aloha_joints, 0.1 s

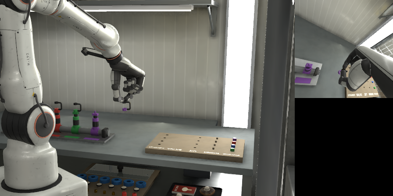R joints -15 -11 125 -16 34 2, 538 136 164, 1 -1 -100, 99 16 1, 1, tips 24 50 155, 26 80 157, 9 64 89, -15 61 80, -31 60 73. Torso joints 459. Base. Camera -445 -993 472, 69 70 -19, 71 -70 1
[-0.265, -0.198, 2.181, -0.286, 0.593, 0.042, 0.00, 0.024, 0.050, 0.155, 0.026, 0.080, 0.157, 0.009, 0.064, 0.089, -0.015, 0.061, 0.080, -0.031, 0.060, 0.073, 0.459, 0.000, 0.000, 0.000]

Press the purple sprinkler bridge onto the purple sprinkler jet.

[-0.427, -0.211, 2.162, -0.452, 0.670, 0.275, 0.00, 0.025, 0.060, 0.151, 0.027, 0.071, 0.153, 0.009, 0.063, 0.089, -0.015, 0.061, 0.080, -0.030, 0.059, 0.073, 0.459, 0.000, 0.000, 0.000]
